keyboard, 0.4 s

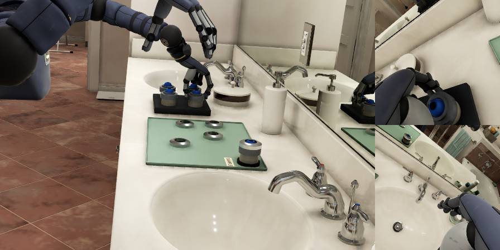R -7 161 1024, 0 100 0, 100 0 -1, 96, tips 15 -12 123, 21 106 124, 4 106 125, -13 107 122, -28 104 102. L 65 434 1777, -1 100 0, -92 -1 -38, 50, tips 16 -13 124, 24 -78 125, 6 -79 125, -10 -40 62, -21 -40 56. Base. Camera 497, 2 29 96, 100 -8 0

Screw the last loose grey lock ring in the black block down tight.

L> r1 e2 x15 thumb -1 0 0 ring 0 -1 -4 little -1 0 -3
